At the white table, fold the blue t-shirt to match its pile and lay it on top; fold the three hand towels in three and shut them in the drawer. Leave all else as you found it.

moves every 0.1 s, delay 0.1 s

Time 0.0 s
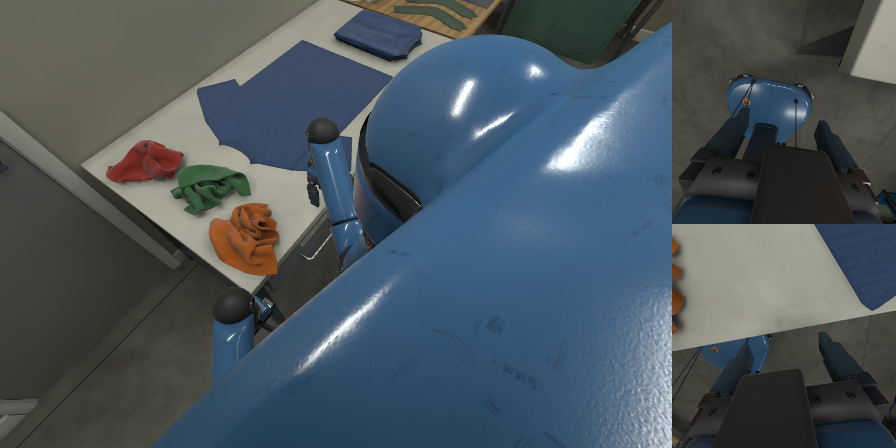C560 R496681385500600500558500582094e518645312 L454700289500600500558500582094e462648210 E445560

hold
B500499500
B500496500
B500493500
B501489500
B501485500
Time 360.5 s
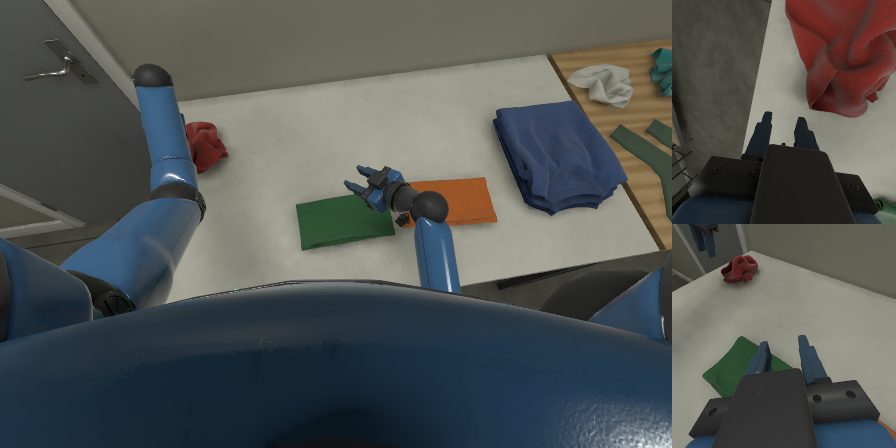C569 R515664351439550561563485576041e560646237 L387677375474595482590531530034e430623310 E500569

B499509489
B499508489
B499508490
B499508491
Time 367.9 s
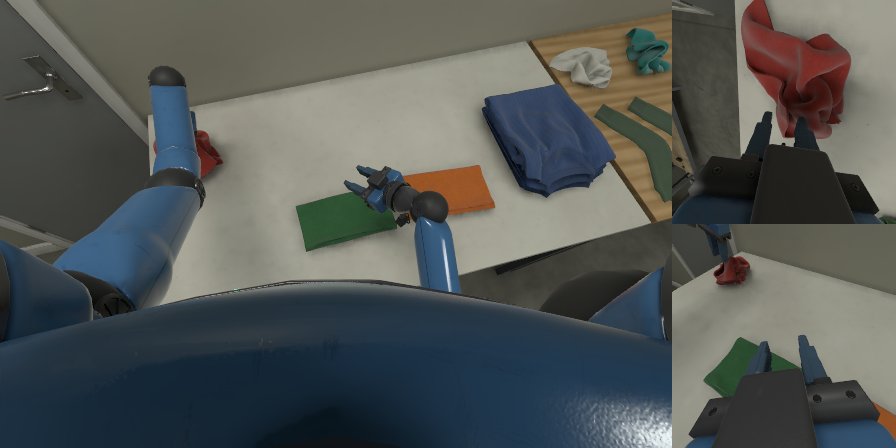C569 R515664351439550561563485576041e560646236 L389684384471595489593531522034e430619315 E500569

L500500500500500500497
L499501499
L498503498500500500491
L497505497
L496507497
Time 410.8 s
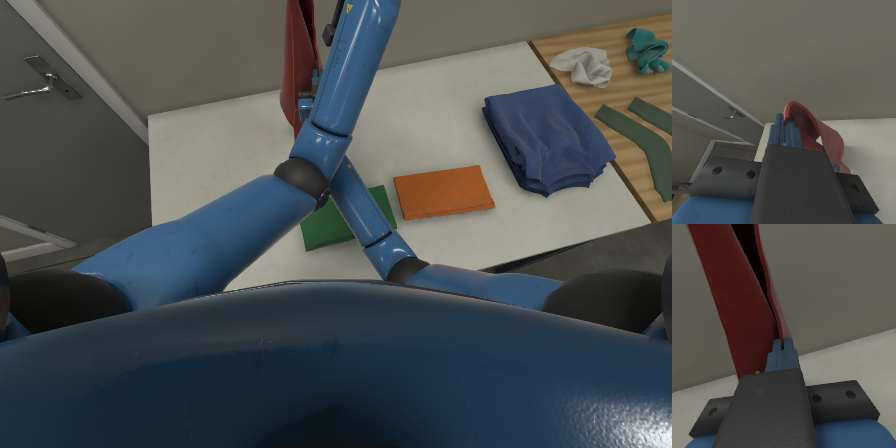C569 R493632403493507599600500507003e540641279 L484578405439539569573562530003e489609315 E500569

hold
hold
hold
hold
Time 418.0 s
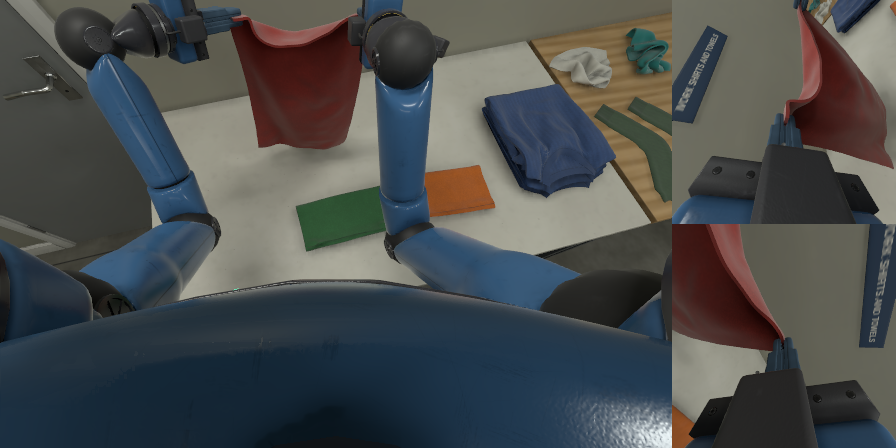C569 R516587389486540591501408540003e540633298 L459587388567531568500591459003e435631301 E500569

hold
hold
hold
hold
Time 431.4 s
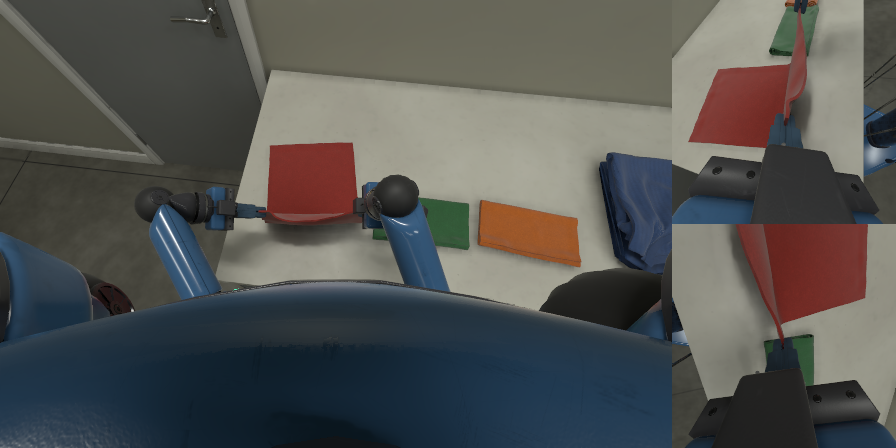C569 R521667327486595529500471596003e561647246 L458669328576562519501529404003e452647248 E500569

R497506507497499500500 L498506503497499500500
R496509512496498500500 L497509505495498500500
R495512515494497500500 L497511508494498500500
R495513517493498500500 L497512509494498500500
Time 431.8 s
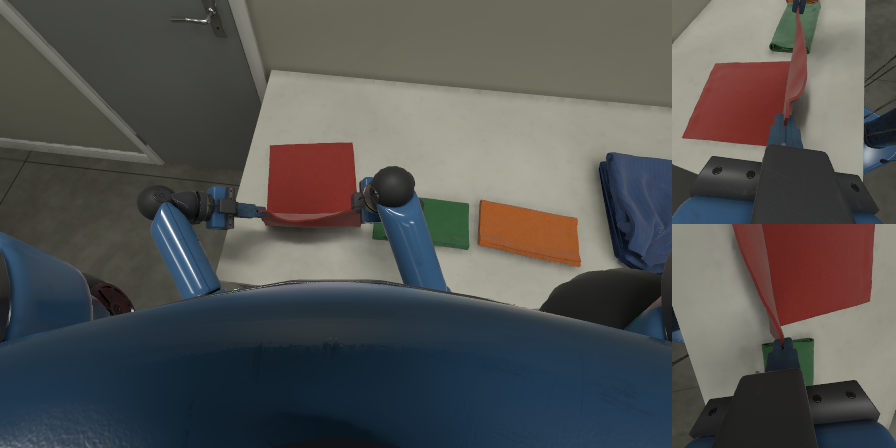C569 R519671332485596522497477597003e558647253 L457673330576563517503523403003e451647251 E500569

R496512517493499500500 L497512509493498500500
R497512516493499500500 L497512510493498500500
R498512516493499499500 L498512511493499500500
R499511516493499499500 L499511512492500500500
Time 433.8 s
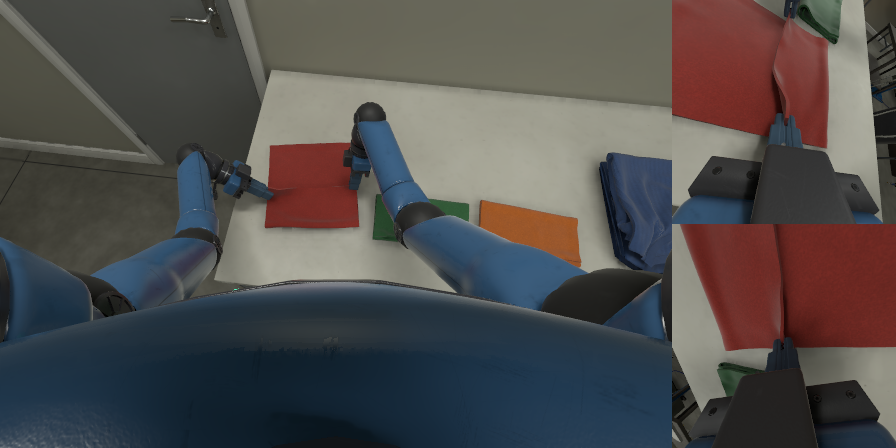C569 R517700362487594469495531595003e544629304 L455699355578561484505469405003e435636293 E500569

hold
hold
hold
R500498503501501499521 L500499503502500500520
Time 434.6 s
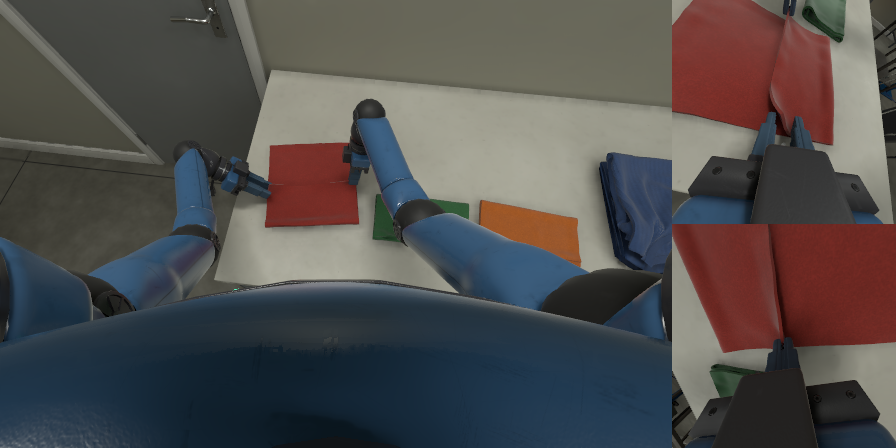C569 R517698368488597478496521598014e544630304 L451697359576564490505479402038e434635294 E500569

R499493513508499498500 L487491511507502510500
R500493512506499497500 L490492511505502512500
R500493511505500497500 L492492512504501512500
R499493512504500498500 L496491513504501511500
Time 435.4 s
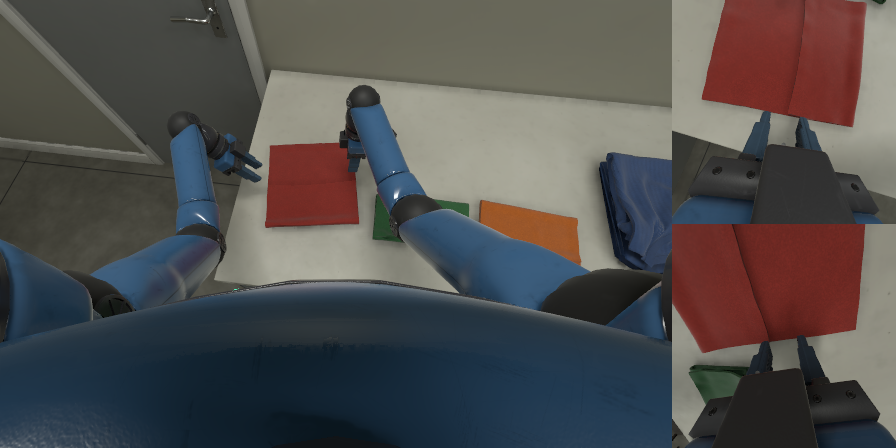C569 R516691379494600492496508600038e542627307 L446689370551586498506494400038e438636295 E500569

R498489513502500498500 L500489515502501510500
R498488513503500499500 L501489515502500510500
R498488514502499499497 L502488516502500510497
R498487514502499498500 L503487517502501510500
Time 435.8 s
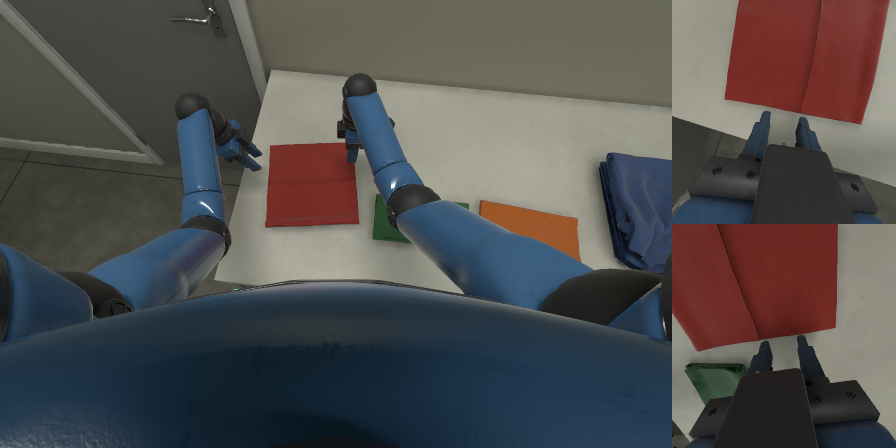C569 R515686385497600495495505600038e540623311 L446684377538593500506497400038e440633299 E500569

R497486514502500498500 L503487517502501510500
R497486514502500499500 L503487517501500510500
R497485514502500499500 L504487518501500510500
R497484514 L505486519501500509500
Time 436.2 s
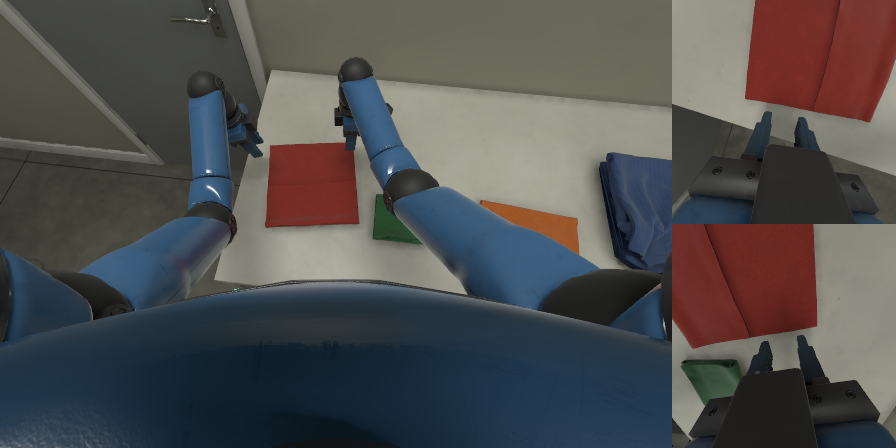C569 R513680391499600498495502600038e538618316 L448678385523597501505500400035e444630305 E500569

R497484515501500499500 L506485519500500509500
R496483515 L508485519500500510500
R496483514 L509485520500500509500
R496484513501500500500 L509487518499500508500
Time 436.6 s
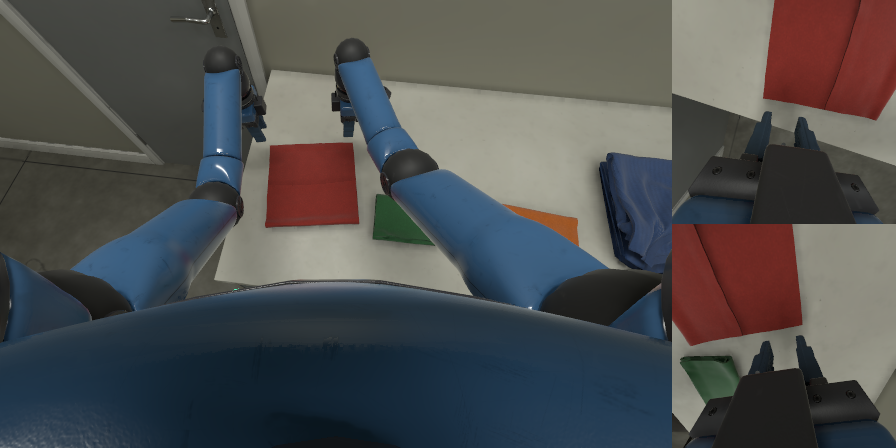C569 R512673398500600499495501600035e536610322 L451672394509600501505501400035e448623314 E500569

R497486512 L508488516499500507500
R497489509 L506490512500500505500
R498491506 L504493508500500504500
R499495503 L503496504
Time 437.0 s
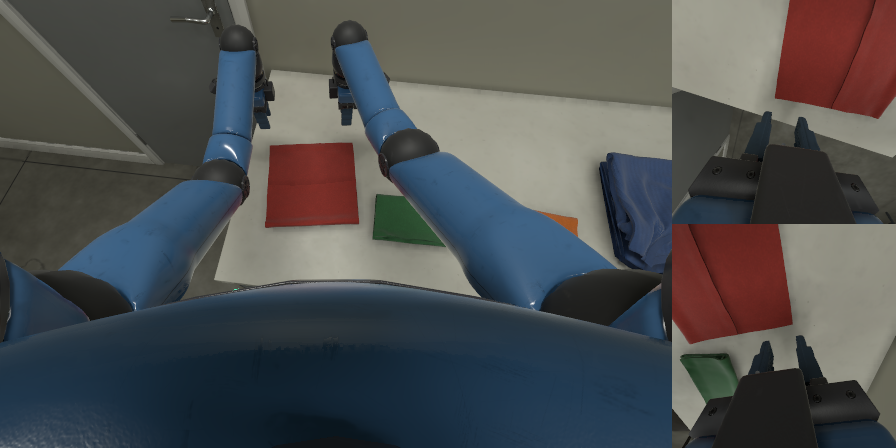C569 R510668402500600500495500600035e534604326 L454668399500600500505500400035e452617320 E500569

hold
hold
hold
R500501499 L500502500
R500506499e500507500 L500506500e500507500
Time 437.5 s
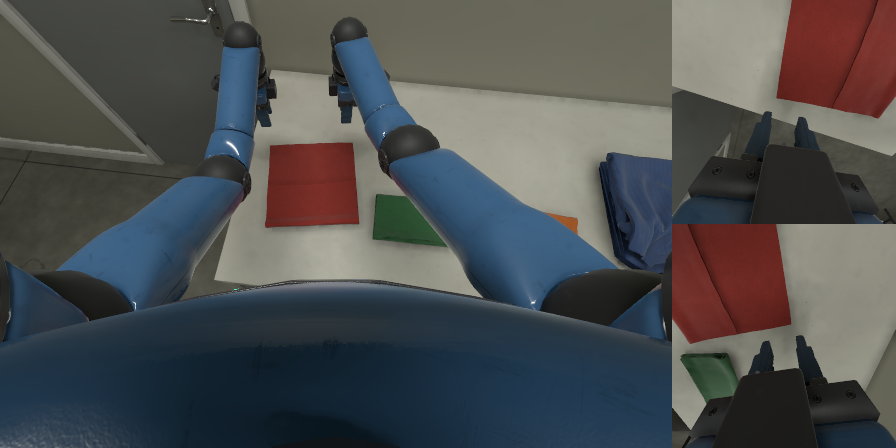C569 R511668402500600500495500600035e534604326 L454668400500600500505500400035e452616320 E500569

R500513500e500514500 L500513499e500515500
R500520500e500519500 L500520499e500520500
R500524500e500519501 L500524500e500521500
R500524500e500519500 L500524500e500520500
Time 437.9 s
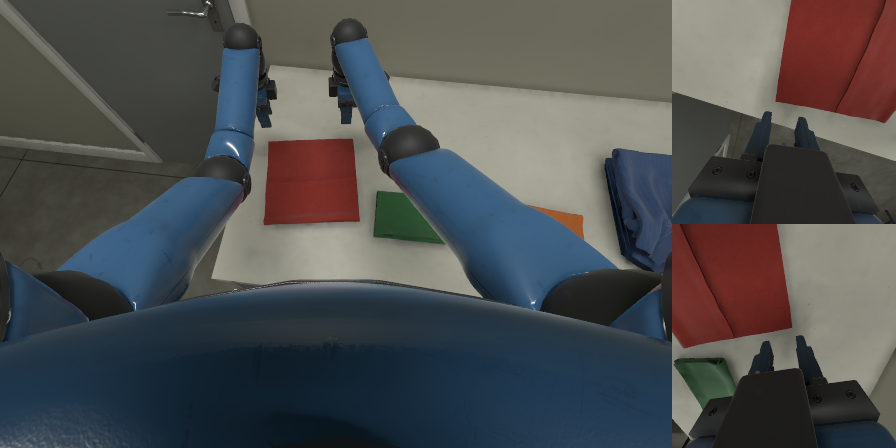C569 R511669402500600500495500600035e534604326 L454669400500600500505500400035e452617320 E500569

R500520500e500519500 L500521500e500520500
R500518500e500519500 L500518500e500520500
R500519500e500520500 L500518500e500520500
R500520500e500520500 L500520500e500521500
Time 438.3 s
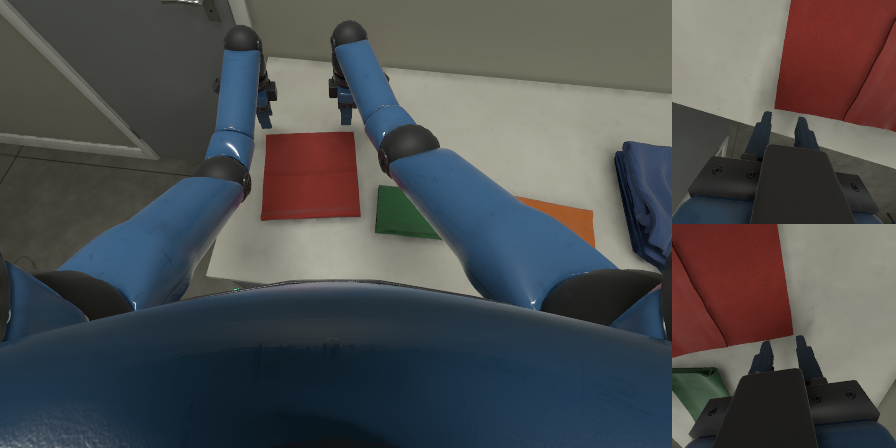C569 R510669403500600500495500600035e534603327 L454669400500600500505500400035e452617320 E500569

R500521500e500521500 L500521500e500521500
R500520500e500521500 L500520500e500521500
R500520499e500521500 L500519500e500521500
R500520499e500521500 L500519499e500521500
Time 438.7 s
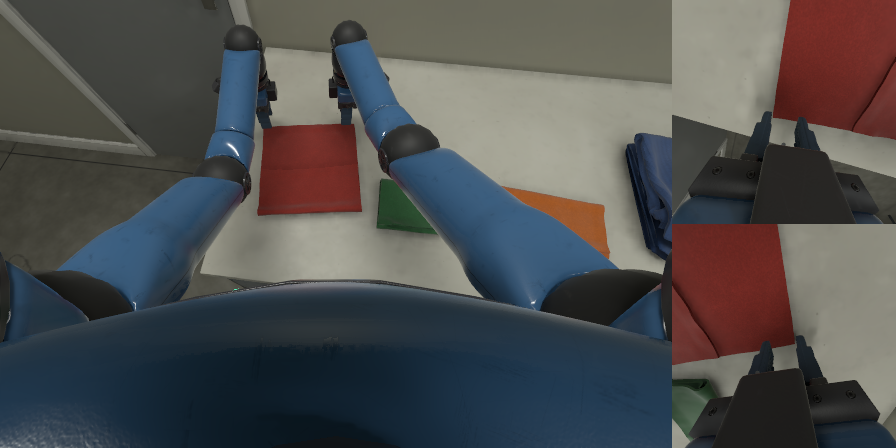C569 R511669402500600500495500600035e534603326 L454669400500600500505500400035e452617320 E500569

R500517499e500521500 L500517499e500520500
R500510500e500518500 L500511500e500517500
hold
hold
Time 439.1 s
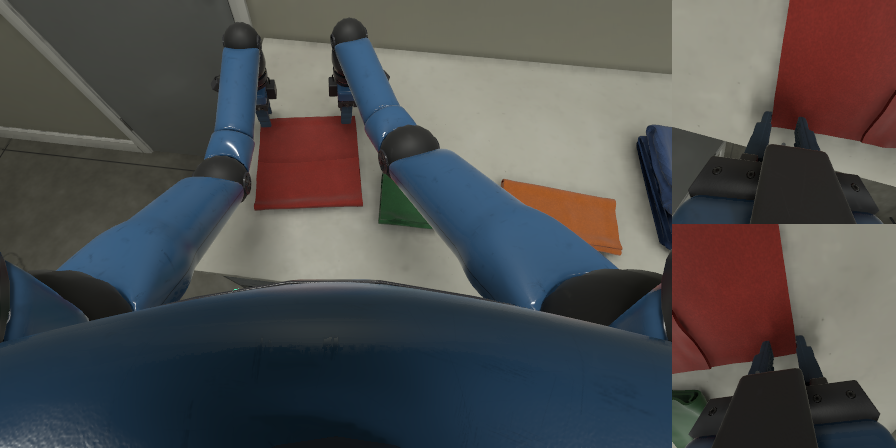C569 R510667402500600500495500600035e534604326 L454667400500600500505500400035e452616320 E500569

hold
hold
hold
R501503499 L500503499
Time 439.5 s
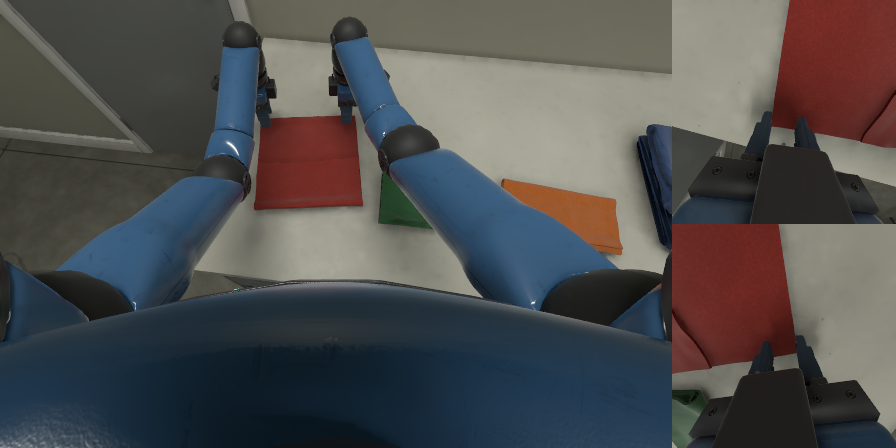C569 R510667403500600500495500600035e534604327 L454667400500600500505500400035e452616320 E500569

R501506497 L499505498
R501506497 L499506497
R501505497 L499505497
R502505497 L499505497
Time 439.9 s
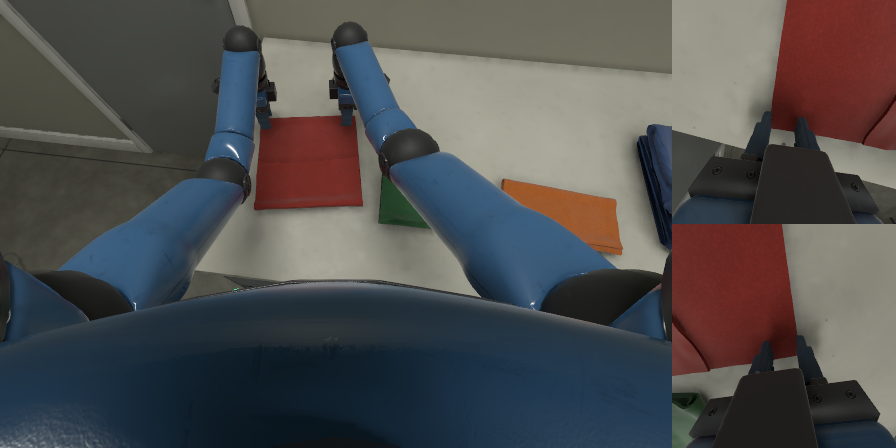C569 R511670401500600500495500600035e535605325 L454670399500600500505500400035e452618319 E500569

R502505497 L499505498
L500503499
R500501499
hold
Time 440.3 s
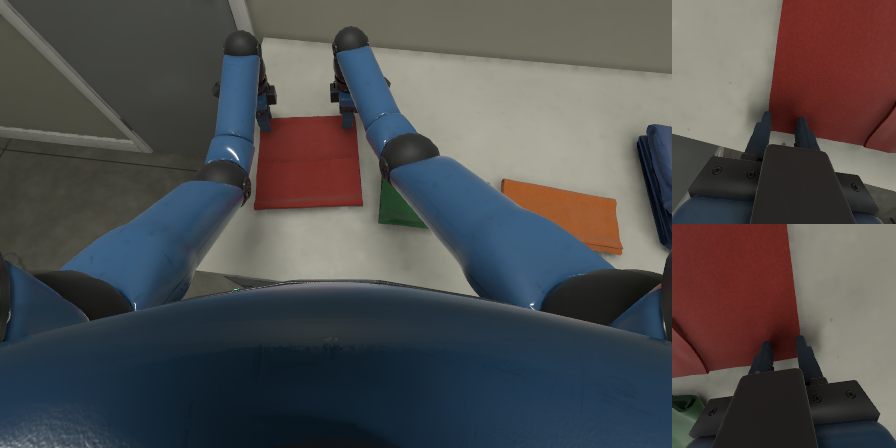C569 R511671401500600500495500600035e535607325 L454671398500600500505500400035e452618318 E500569

hold
R500500500
R500502500 L500501500
R500504500 L500503500
R500505500 L500503500
R500505500500500500497 L500503499500500500497
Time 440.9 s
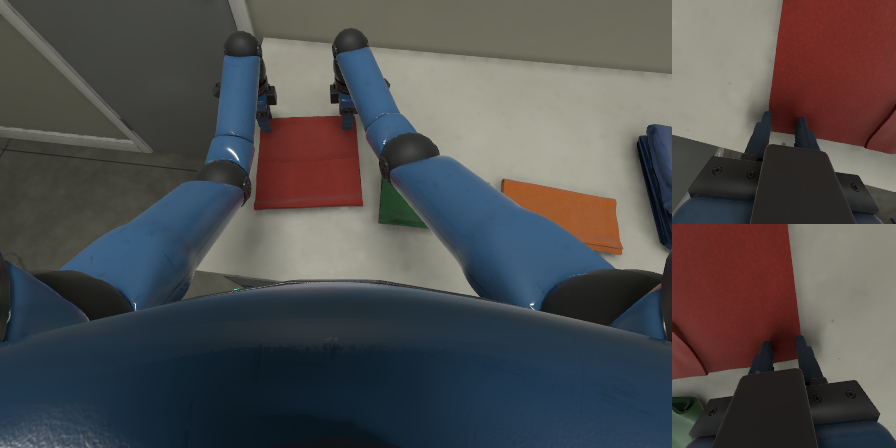C569 R511672401500600500495500600035e535606325 L454672398500600500505500400035e452618319 E500569

R500507500500500500509 L500503499500500500508
R500507500500500500492 L500504500500500500492
R501507499 L500504500
R501506498500500500490 L500504499499500500490
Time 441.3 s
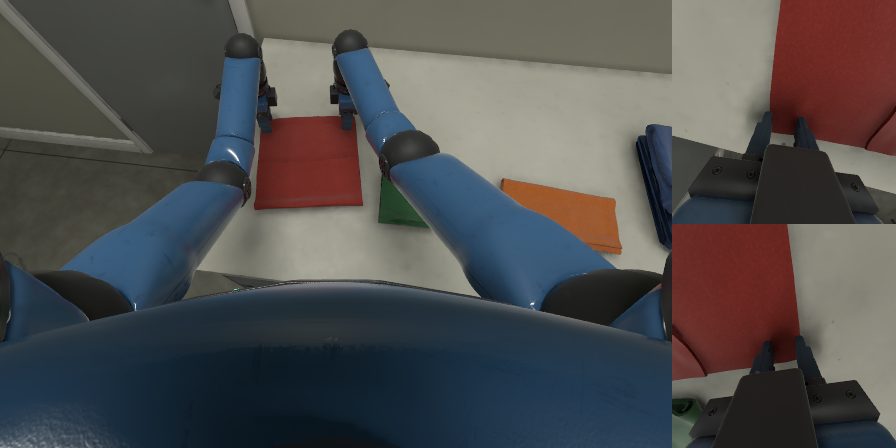C569 R511673402500600500495500600032e535606326 L453672399500600501505501400033e452618319 E500569

R501506497500500500490 L500504498499500500490
R500507497500500500495 L500504498500500500490
R500506497 L500505498
R500506497499500500494 L500505498499500500490
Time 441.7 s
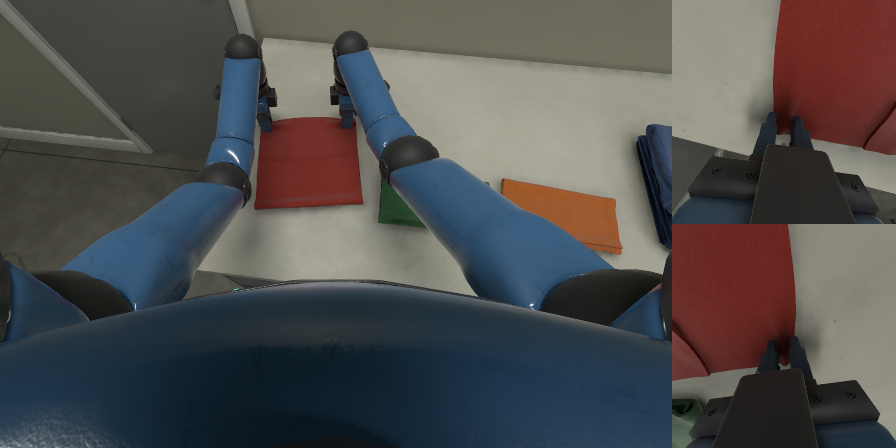C569 R511672401500600501495499600019e535608325 L453672398500600501505501400023e451619318 E500569

R500506497 L500505497499500500490
R500507497499500500496 L500505497499500500491
R500506497
R500506497500500499497 L500505497499500500494
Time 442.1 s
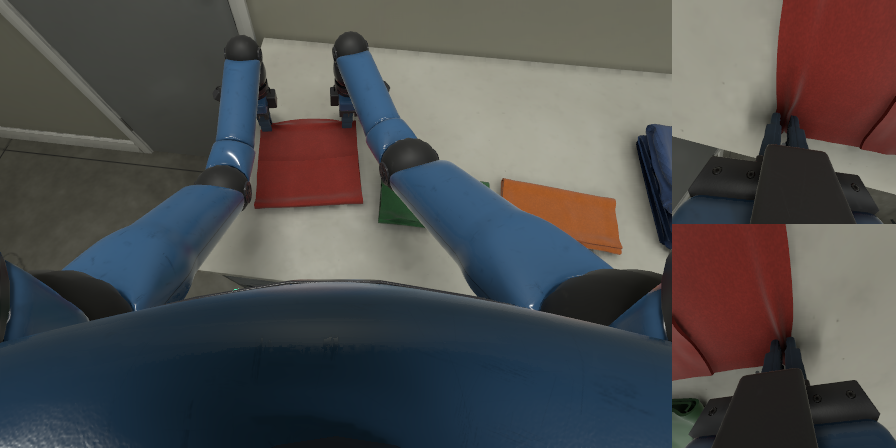C569 R511672400500600500495500600009e535609324 L454672397500600500505500400013e452620318 E500569

R500506496
R500507496499500500500 L500505497
R501507496 L500505497
hold
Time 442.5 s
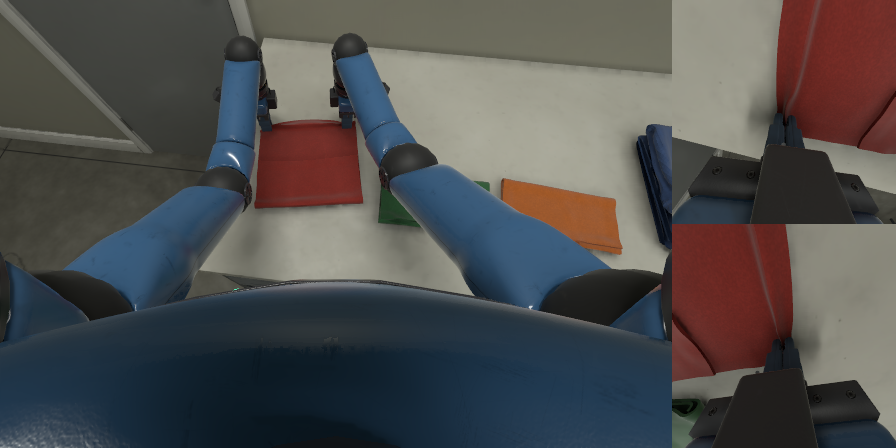C569 R511673399500600501495499600006e535610323 L454672396500600500505500400006e452621317 E500569

R500507497499500500490 L499505498
R500508497 L499505498499500500490
hold
hold
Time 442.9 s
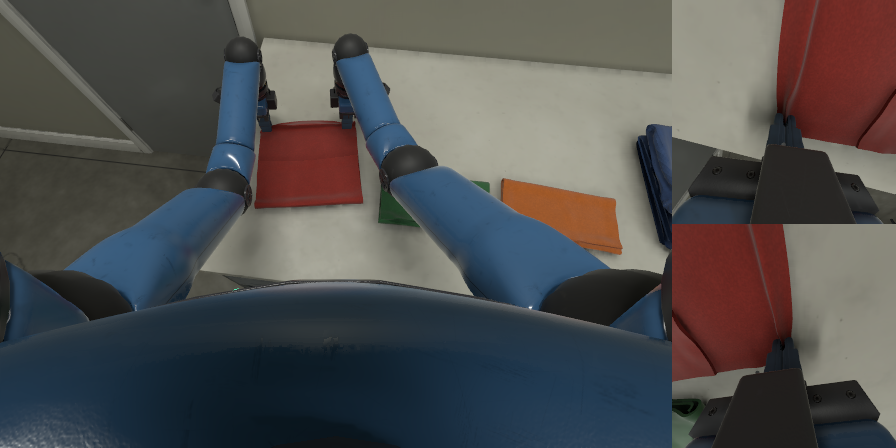C569 R511673399500600501495499600005e535611322 L454672396500600500505500400005e451621317 E500569

hold
R501502497 L500499498500500500500
R501496496500499500500 L500492497501500500500
R500488494502499500500 L500484495503500500500
R500480492504500500500 L500479492505500501500
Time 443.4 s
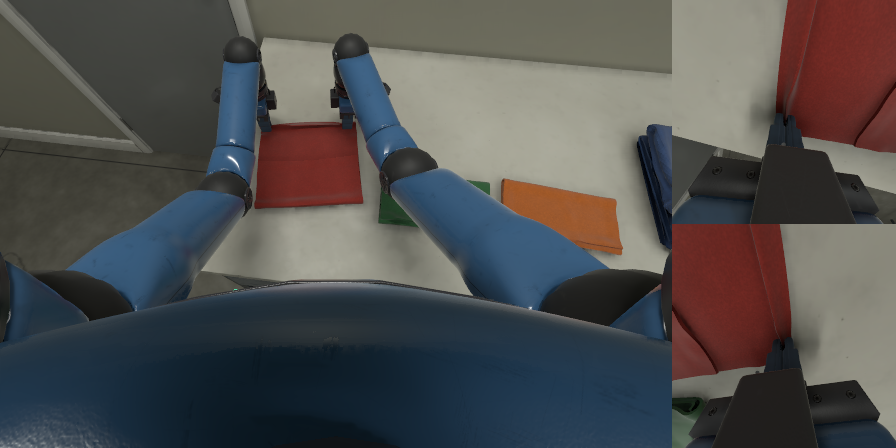C569 R512671397500600502495498600005e536614319 L454670394500600502505502400005e452623313 E500569

R501478489506500500500 L501478489506500501500
R501479486507500500500 L501479486507500500500
R501482484508500500500 L500482484508500500500
R501485482508500500500 L500485482508500501500
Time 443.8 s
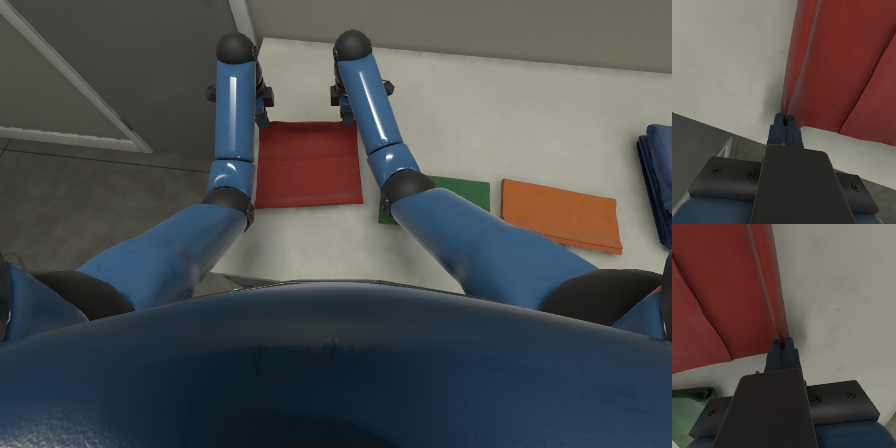C569 R512662392500599511495489599005e537623311 L454661389500599512505512401004e452630306 E500569

R501488480507500500500 L501487480508500501500
R501489480507500500500 L501489479507500500500
R501490479507500501500 L501490478506500500500
R501492478507500501500 L501491478506500500500
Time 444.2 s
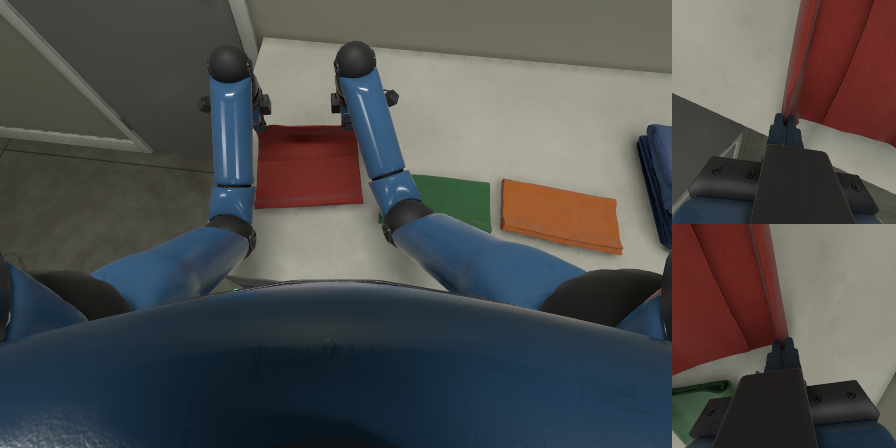C569 R512656383499597523495477597004e539631300 L454655380499597523505523403004e452636295 E500569

R501494477506500500500 L501494477507500500500
R501495477506500500500 L501496476506500501500
R501498477506500500500 L501498476506500501500
R501500477506500500500 L501500477506500500500
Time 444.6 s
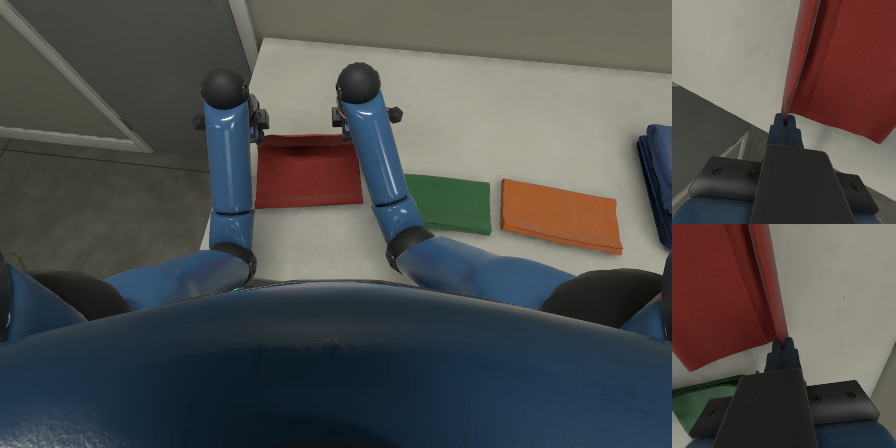C569 R513654373498595532495468595004e542638289 L455652370498594533504533406004e452642283 E500569

R501502477506500500500 L501502476506500500500
R502503477506500500500 L501503476506500500500
R501504477506500500500 L501504477506500500500
R501505478507500500500 L501505478507500501500
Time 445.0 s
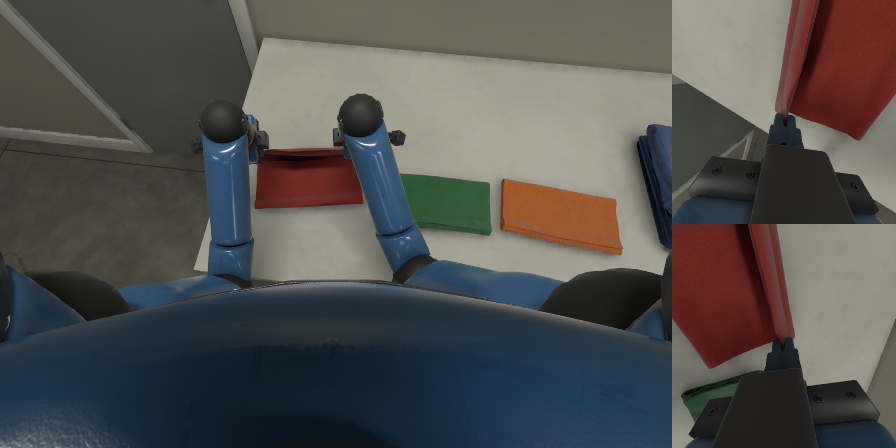C569 R513655363498591541495459591004e545643277 L455653360498591541505541409004e451646268 E500569

R501508478507500500500 L501508478507500501500
R501511479507500501500 L501511479507500500500
R501513482507500501500 L501514481507500500500
R501515485507500500500 L501515484508500500500
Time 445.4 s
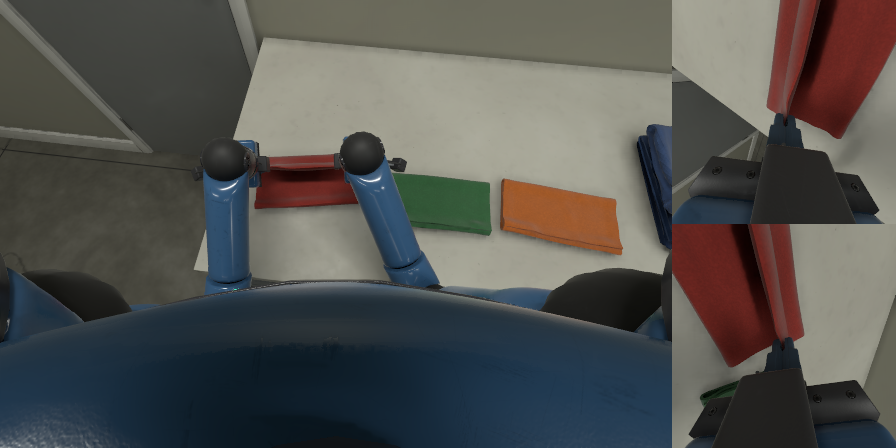C569 R514659354497587550495450586004e552646263 L456657350498586550504550414004e450647250 E500569

R500516489507500500500 L501516489508500500500
R500516492507500500500 L500516492507500501500
R501513496506500501500 L500513495505500501500
R501509498504500501500 L500509497504500500500
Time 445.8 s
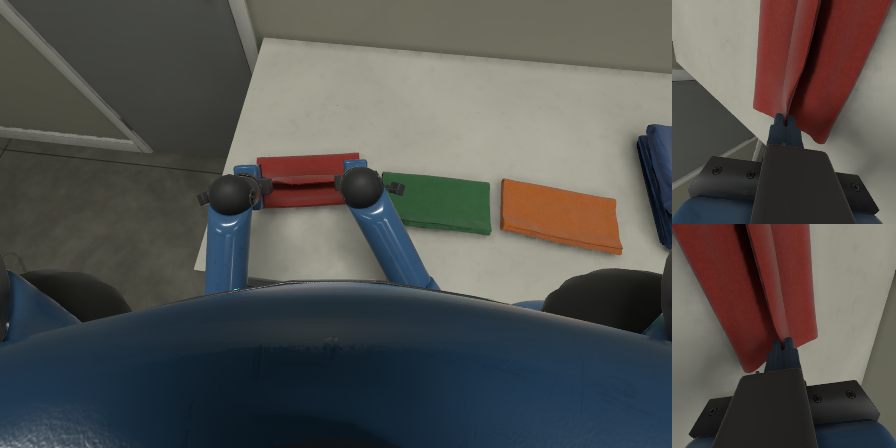C569 R514665349498581558495441581004e558647253 L456664346497581559504559419004e448646236 E500569

R500505499 L500505499
L500502500
hold
hold
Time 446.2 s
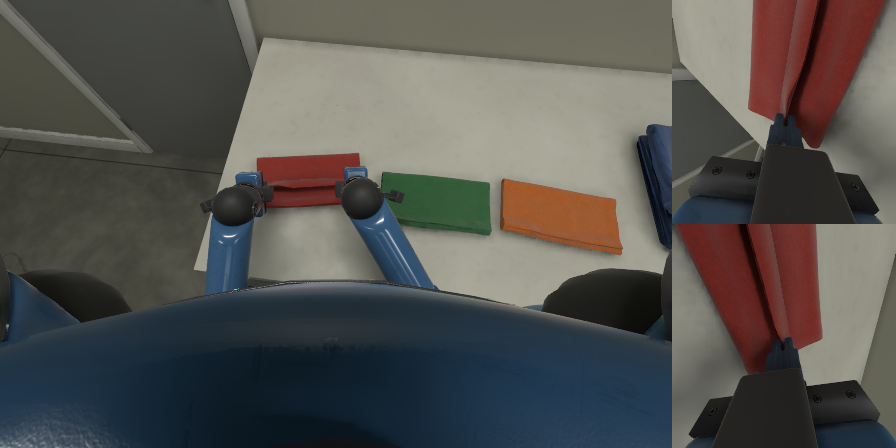C569 R514667349497580560496440580004e558647251 L456666345497579561504561421004e447645234 E500569

R500498499499500500514 L500499499499500500514
R500497498498500499512 L500499498497500500513
R500496496496500499500 L500498497495500500500
R500496495494500500514 L500498496494500500516
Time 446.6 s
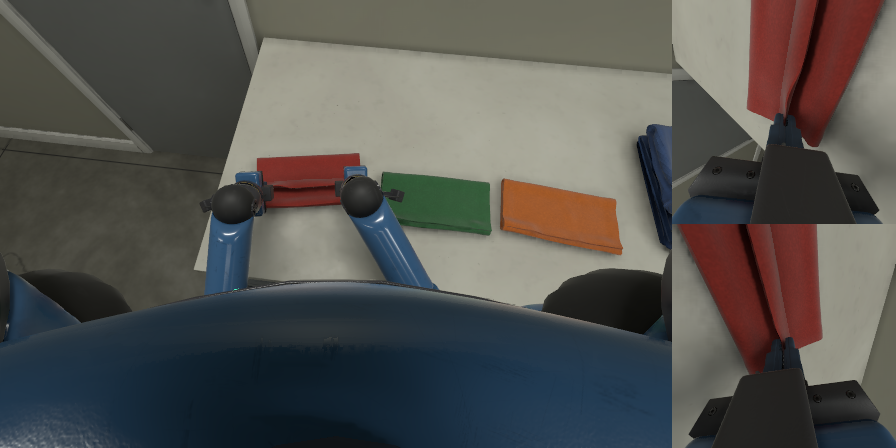C569 R514666348498582558495442582018e557647253 L456666344497582558504558418008e448646236 E500569

R500497495494500500500 L500498495494500500500
R501498496494500500505 L500498495494500499506
R500499496493500500500 L501499495493500499500
R500499495493500499503 L501499495493500500504
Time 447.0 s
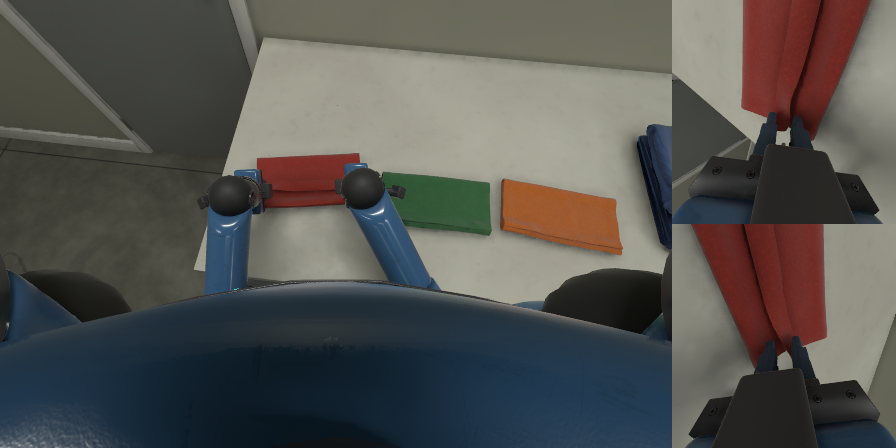C569 R514665346497587549495451587023e555647256 L456665342498587549504549413023e448646241 E500569

R501499495493500499500 L500499496493500500500
R501499495493500500500 L500500495493500500500
R500500494493501500500 L500500494493500500500
R500500493494500499500 L501499493493500500500
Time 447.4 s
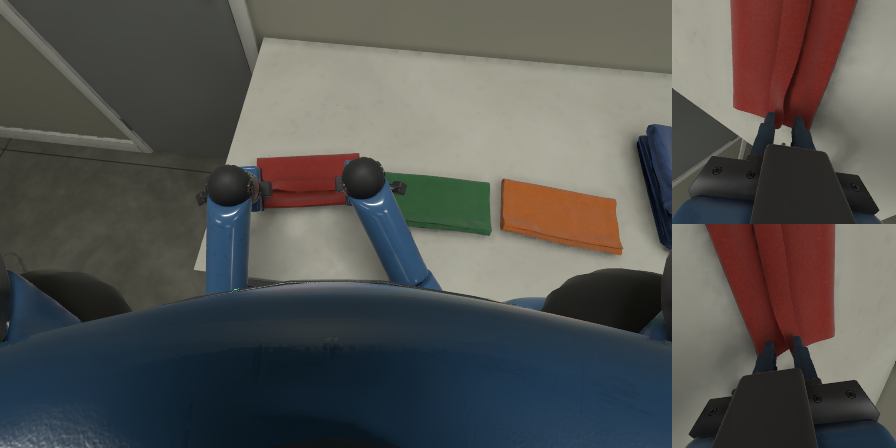C569 R514665344498592540495460592026e553647260 L456665340498592540504540408026e449647245 E500569

R501499491494500499500 L500499492494500499500
R501499490493500500500 L500499490494500499500
R500498490495500500500 L501498489495500500500
R500497491 L501497491
